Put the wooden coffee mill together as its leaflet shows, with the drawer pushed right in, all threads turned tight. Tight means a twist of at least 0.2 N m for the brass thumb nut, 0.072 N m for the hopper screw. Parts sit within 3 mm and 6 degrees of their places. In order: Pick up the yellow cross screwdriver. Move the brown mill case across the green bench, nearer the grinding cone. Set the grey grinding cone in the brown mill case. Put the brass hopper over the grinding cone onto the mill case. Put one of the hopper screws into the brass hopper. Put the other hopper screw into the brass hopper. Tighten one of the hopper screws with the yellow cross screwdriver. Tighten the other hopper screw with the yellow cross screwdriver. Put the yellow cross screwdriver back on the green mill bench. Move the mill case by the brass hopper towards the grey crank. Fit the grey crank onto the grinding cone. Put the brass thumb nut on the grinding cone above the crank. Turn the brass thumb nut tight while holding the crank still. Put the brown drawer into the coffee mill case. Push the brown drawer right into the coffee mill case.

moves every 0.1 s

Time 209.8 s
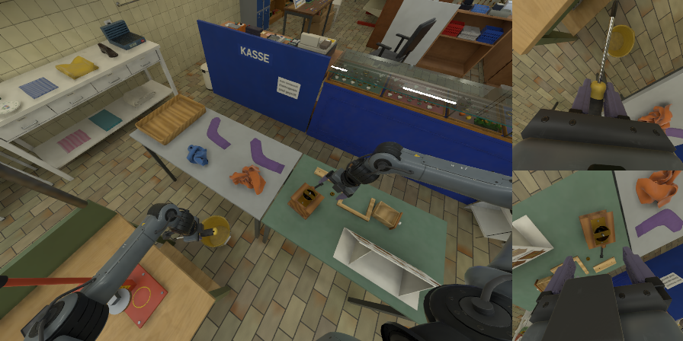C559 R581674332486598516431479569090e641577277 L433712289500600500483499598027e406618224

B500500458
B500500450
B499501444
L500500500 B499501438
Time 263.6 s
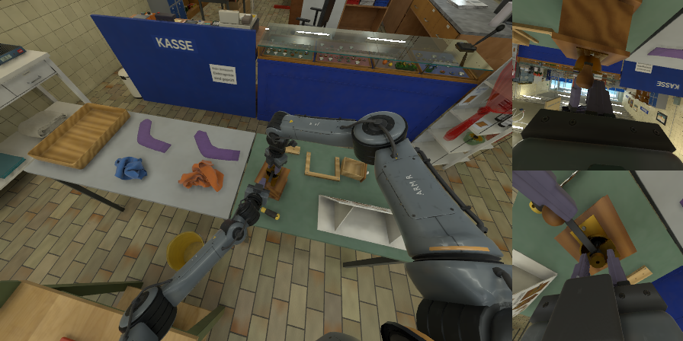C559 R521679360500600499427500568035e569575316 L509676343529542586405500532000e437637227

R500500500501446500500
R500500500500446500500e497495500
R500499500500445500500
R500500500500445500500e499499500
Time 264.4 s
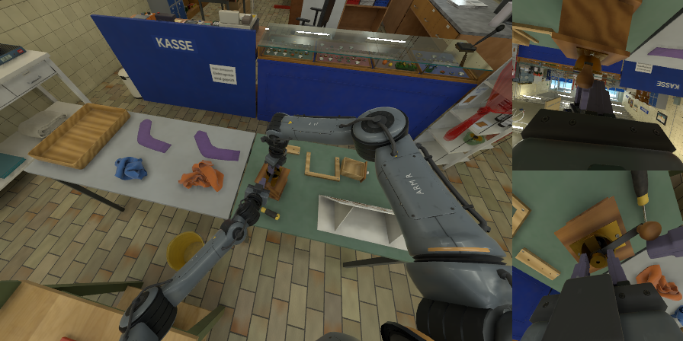C559 R521679360500600500441500419035e568572316 L509676343529542586405500532000e437637227

R500500500500445500500e499500500
R500500500500445500500e499501501
R500500500500445500500e500502501
R500500500500446500500
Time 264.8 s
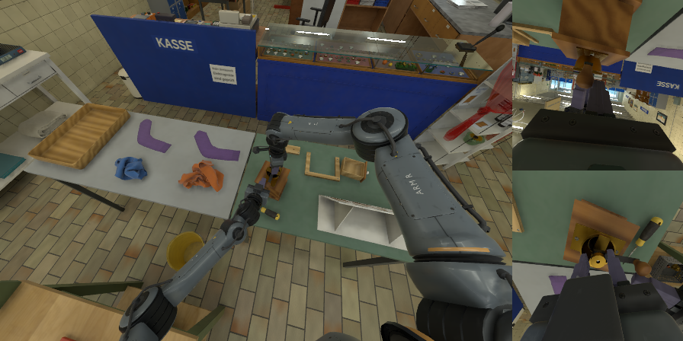C559 R521679360500600500522500402035e568572316 L509676343529542586405500532000e437636227

R500500500500450500465
R499499500500469500500
R500500500500489500500
hold
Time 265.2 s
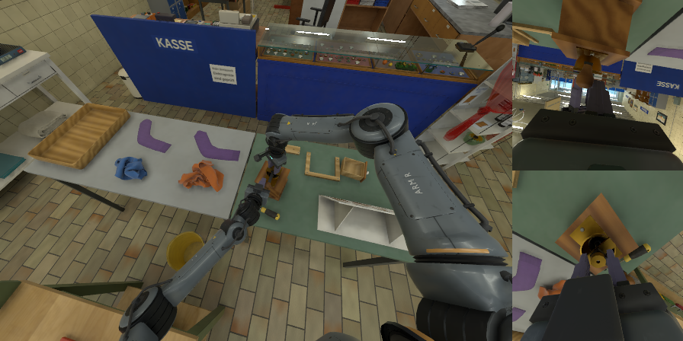C559 R521679360500600500557500418027e566570316 L509676343529542586405500532000e437637227

hold
hold
hold
hold
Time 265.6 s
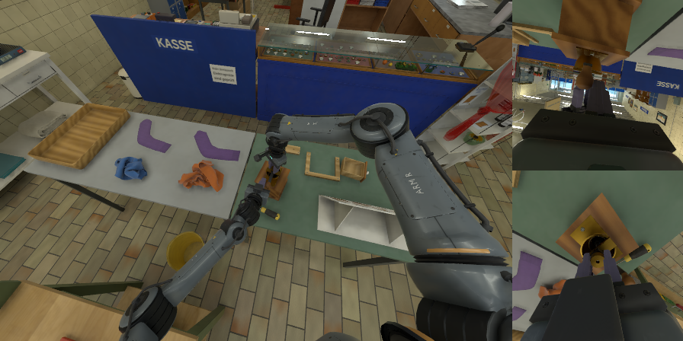C559 R521679360500600500557500418024e567569316 L509676343529542586405500532000e437637227

hold
hold
R501501499499524500500
R501501499499548500500
R501501499499555500500
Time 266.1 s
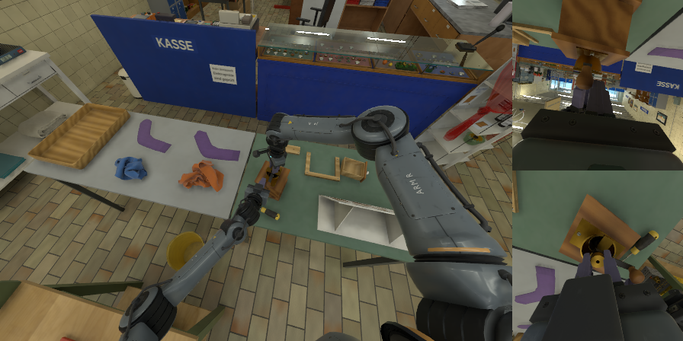C559 R521679360500600500524500403024e568572316 L509676343529542586405500532000e437637227

R500501500499555500500
R500501500499555500500
R500501499500555500500
R500501499500556500500
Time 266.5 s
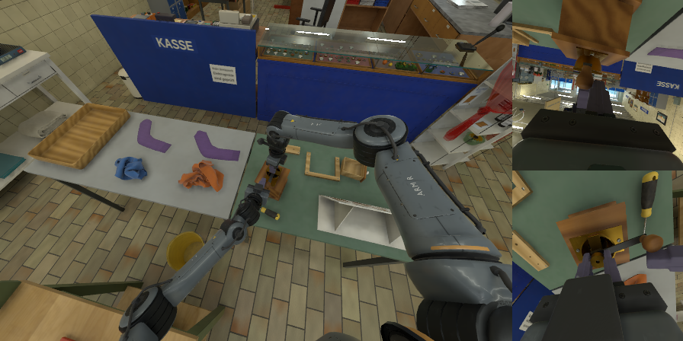C559 R521679360500600500443500418024e571578316 L509676343529542586405500532000e437637227

R499501500499556500500
R499500500499555500500
R499501500500555500500
R499501500500556501500
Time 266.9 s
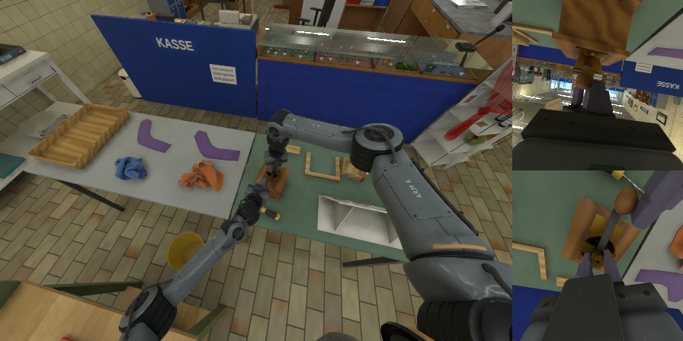C559 R521679360501600500401501489024e571583315 L509676343529542586405500532000e437637227

R500500500500555501500
R499500500500555500500
R499501500500555500500
R499500500500555501500e502505499
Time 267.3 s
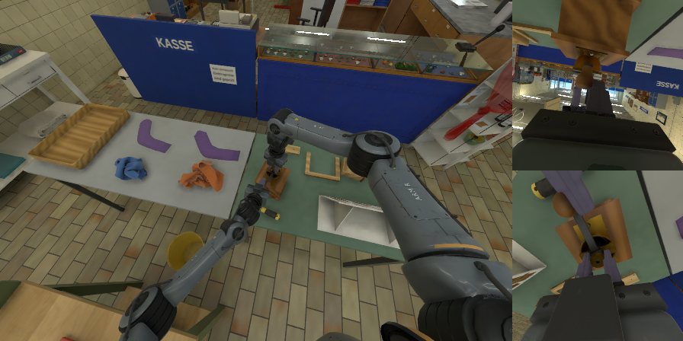C559 R521679360501600500419500559024e572588314 L509676343529542586405500531000e437636227

R500501500500557501500e500500501
R500501500499556500500
R500501500499555500500e498501500
R500501499499555500500e499496501
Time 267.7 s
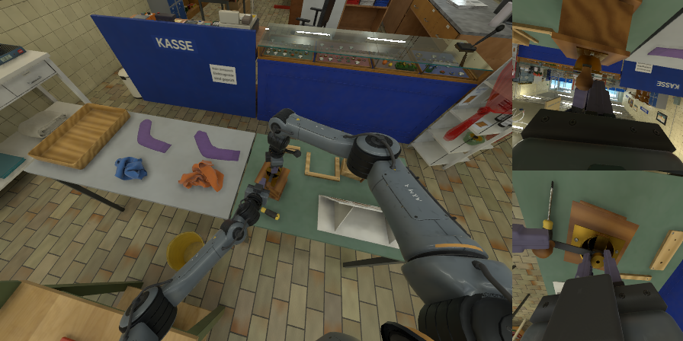C559 R521679360500600500503500600024e573588314 L509676343529542586405500532000e437637227

R500501499499555500500
R500501499499555500500e499501500
R500501500499556500500
R499501500499556500500e497501500
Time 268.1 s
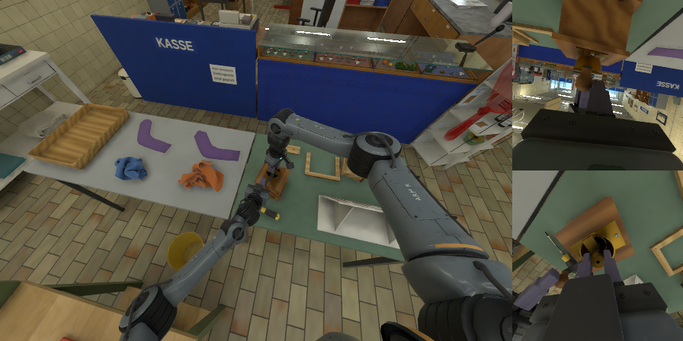C559 R521679360500600500577500563024e573588314 L509676343529542586405500532000e437637227

R499501500500555500500
R499501500500555500500e501504498
R500501500500552501500
R500501500500532501500
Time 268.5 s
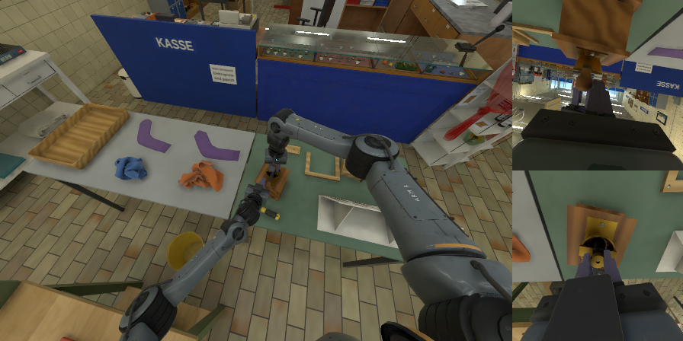C559 R521679360500600500599500486024e572590314 L509676343529542586405500532000e437637227

hold
hold
hold
R499501500500500500511
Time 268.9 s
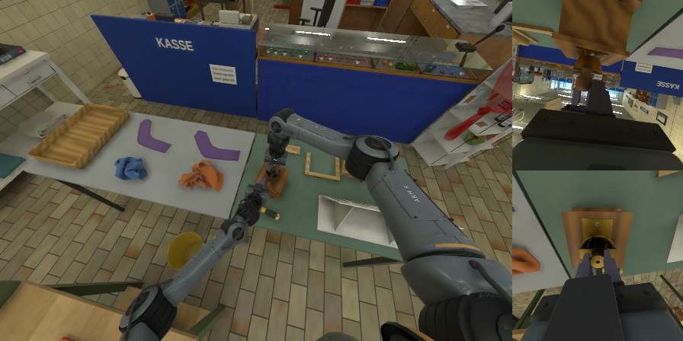C559 R521679360500600500597500476024e573590314 L509676343529542586405500532000e437637227

hold
hold
hold
hold
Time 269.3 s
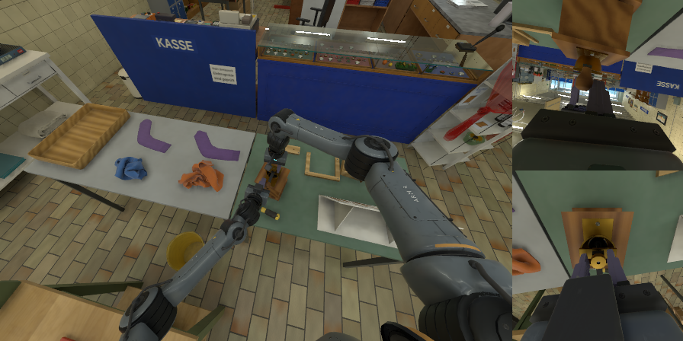C559 R521680360500600500597500476035e572590314 L509676343529542586405500532000e437637227

R500500500
R500500500500487501500
R500500500500465501500
R501499500500450500500
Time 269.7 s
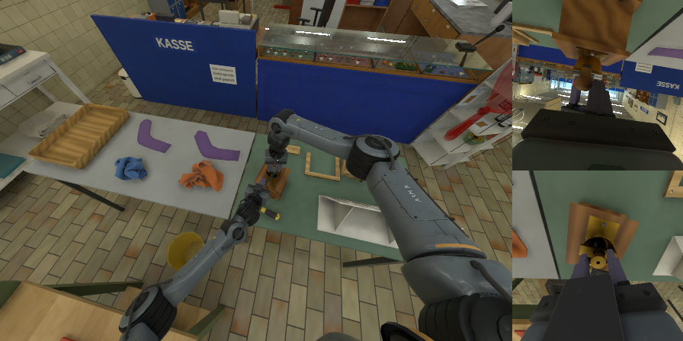C559 R521680360500600500599500512035e573590314 L509676343529542586405500532000e437637227

R500499500500445500500e498489503
R500500500500445500500
R500500500500446500500
R500500500500446500500
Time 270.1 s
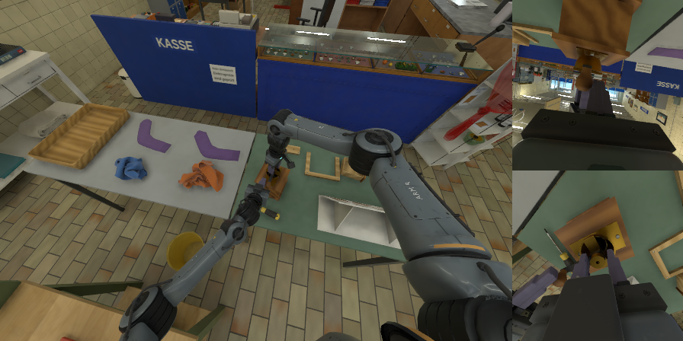C559 R521680360500600500558500582035e572586315 L509676343529542586405500532000e437637227

R499500500500445500500
R499500500500445500500e497486501
R500500500500445500500
R501499500500445500500
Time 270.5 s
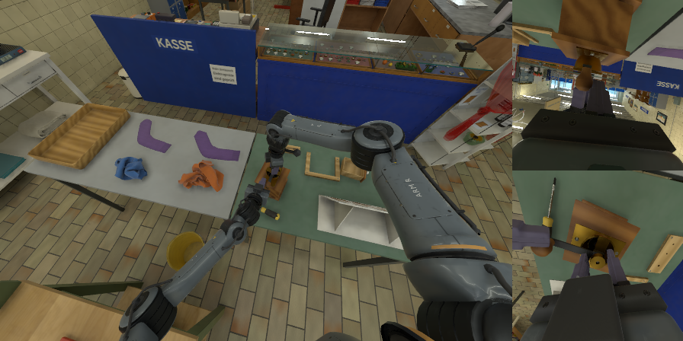C559 R521680360500600500476500597035e571581315 L509676343529542586405500532000e437637227

R501500500500446500500
R500500500500446501500
R499500500500445501500
R500500500500445500500e493486501
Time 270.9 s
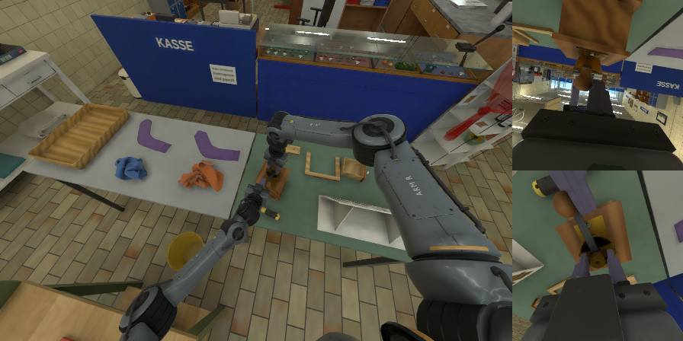C559 R521680360500600499412500547035e570577316 L509676343529542586405500532000e437637227

R500500500501445500500
R500500500501446500500e498492500
R501500499500446500500e500498500
R500500500500445500500
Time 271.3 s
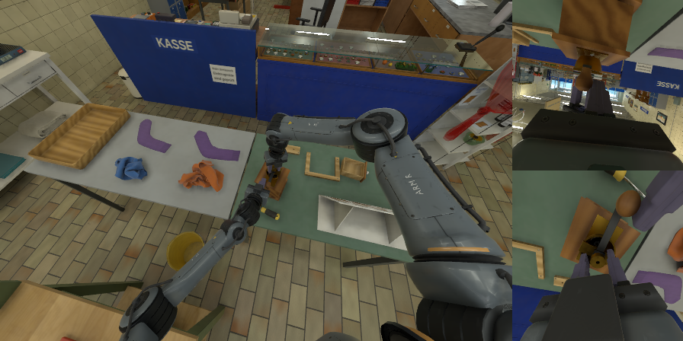C559 R521680360500600500406500465035e568573316 L509676343529542586405500532000e437637227

R500500501500445500500e498499501
R499500500500445500500e500502500
R501500500500446500500e502503501
R500500500500446500500
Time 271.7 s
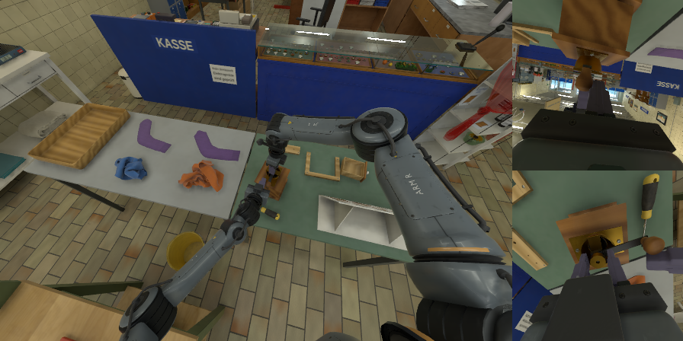C559 R521679360500600500464500407035e568572316 L509676343529542586405500532000e437637227

R500500500500445501500e501500501
R500499500500445501500e502502500 Le500500500
R501501500500446500500
R500501499500458500465e497495501
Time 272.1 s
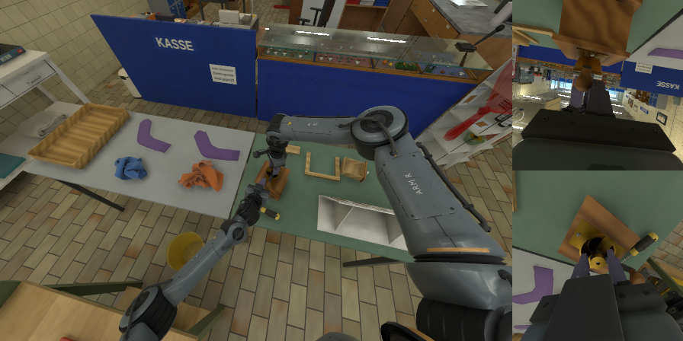C559 R521680360500600500543500410035e567571316 L509676343529542586405500532000e437637227

R499499500500480500500
hold
hold
R500500500
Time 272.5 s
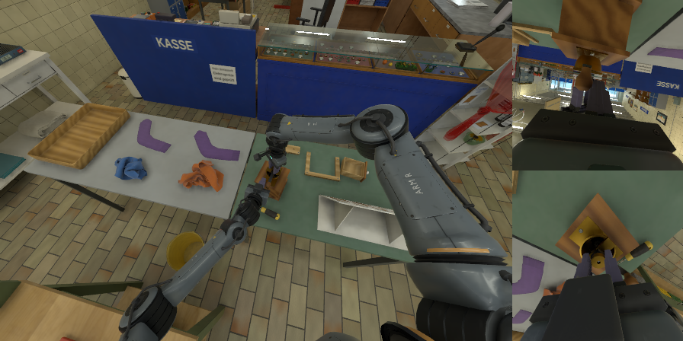C559 R521679360500600500552500415026e567570316 L509676343529542586405500532000e437637227

hold
hold
hold
hold
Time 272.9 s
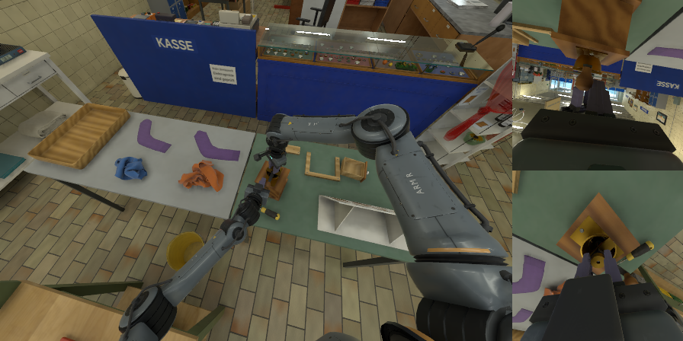C559 R521679360499600501552501415026e568570316 L509676344529542586405500532000e437637227

hold
hold
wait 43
R501500499499524499500
R501500499499547500500
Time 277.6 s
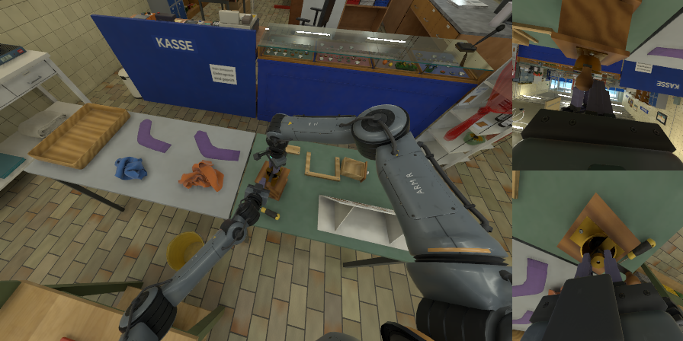C559 R521679360500600501539501408026e568571316 L509676343529542586405500532000e437637227

R500500499499554500500
R500501499498554500500
R500500499498555500500
R500500499499555500500
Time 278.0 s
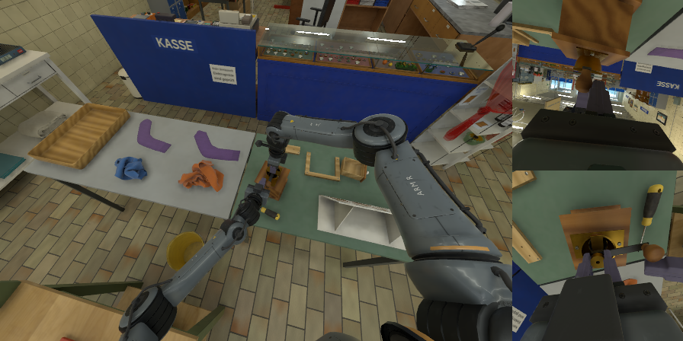C559 R521679360500600500457500410024e570577316 L509676343529542586405500532000e437637227

R499500500500555500500
R499500500500556500500
R499500500500555501500
R500500500500555501500
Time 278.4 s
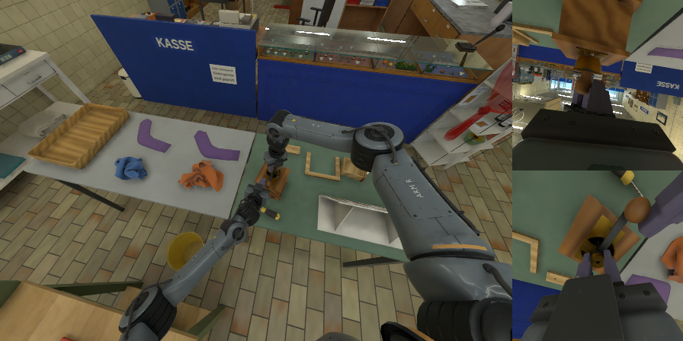C559 R521679360500600500404500473024e572582315 L509676343529542586405500532000e437637227

R500500501499555500500
R500500501499555500500
R499500500500555500500
R500500500501555500500
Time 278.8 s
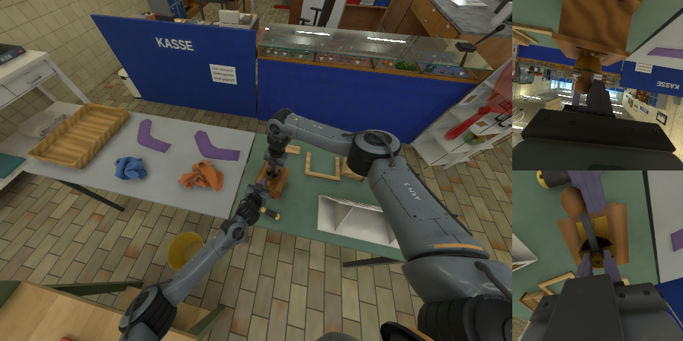C559 R521679360500600499411501545024e572587314 L509676343529542586405500532000e437637227

R500500500500555500500e501503499
R500501501500556500500e497499501
R500501500499555500500e497497501
R500501500499555500500
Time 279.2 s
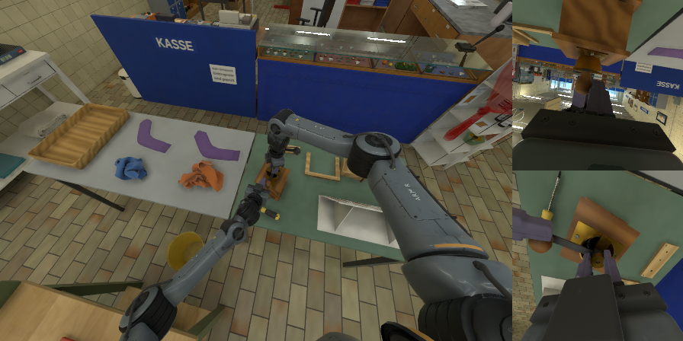C559 R521680360500600500485500599024e573588314 L509676343529542586405500532000e437637227

R500501499499555500500e499502500
R500501499499555500500
R500501499499555500500e499500500
R500501499499555500500
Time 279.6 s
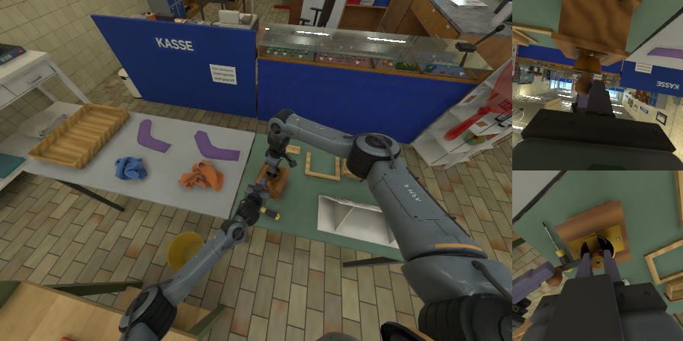C559 R521680360500600500564500577024e573588314 L509676343529542586405500532000e437637227

R500501500499555500500e498500500
R500501500500555500500
R499501500500555500500e499504499
R499501500500551501500
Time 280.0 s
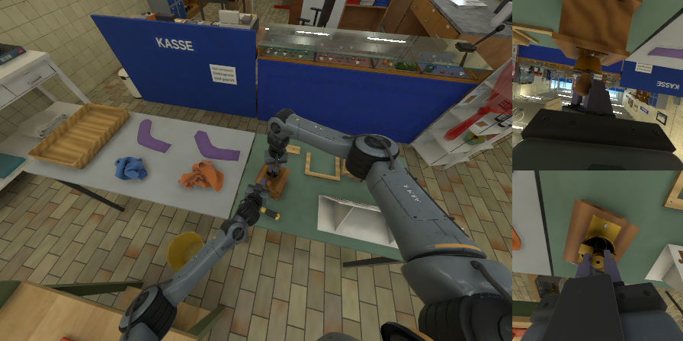C559 R521680360501600500600499502024e572590314 L509676343529542586405500532000e437637227

R500501500500532501500
hold
hold
hold
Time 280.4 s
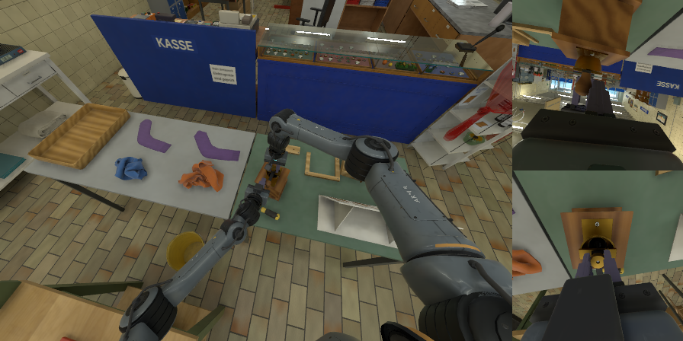C559 R521680360500600500597500474024e573591313 L509676343529542586405500532000e437637227

R499501500500500500511
hold
hold
hold
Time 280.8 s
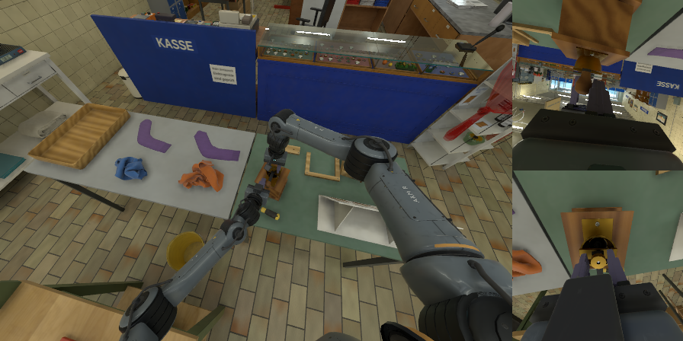C559 R521680360500600500597500474035e572591313 L509676343529542586405500532000e437637227

hold
hold
R500500500500487500500
R500500500500465500500
R500499500500450500500
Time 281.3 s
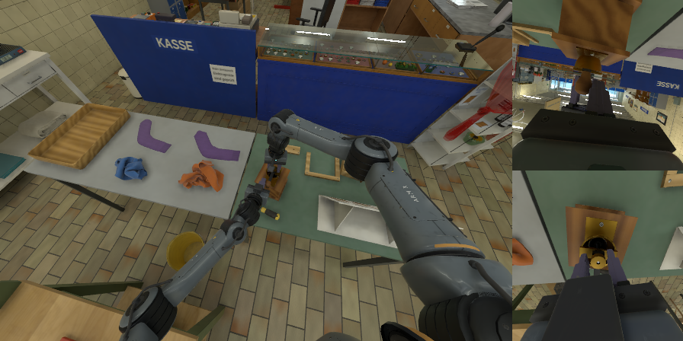C559 R521680360500600500600500499035e572590314 L509676343529542586405500532000e437637227

R500499500500445501500
R500500500500445500500e500489502
R501500500500446500500
R499500500500446500500
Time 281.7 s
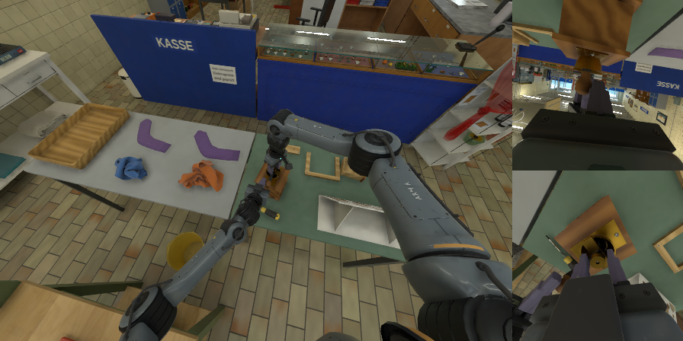C559 R521680360500600500567500574035e572586315 L509676343529542586405500532000e437637227

R500500500500445500500
R500500500500445500500e497488502
R500500500500445500500
R500500500500445500500
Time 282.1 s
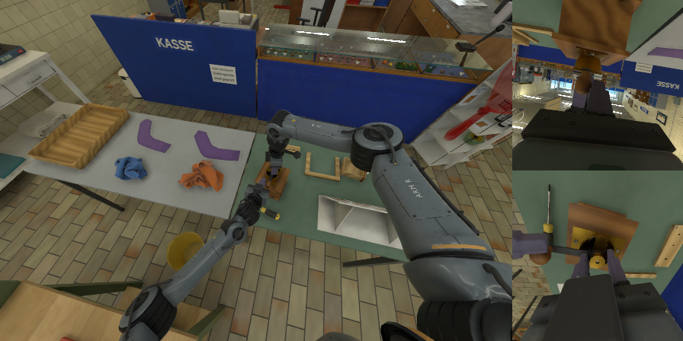C559 R521680360500600500489500599035e571581315 L509676343529542586405500532000e437637227

R500500500500446500500
R500499500500446500500
R500500500500445500500e495486501
R500500500500445501500
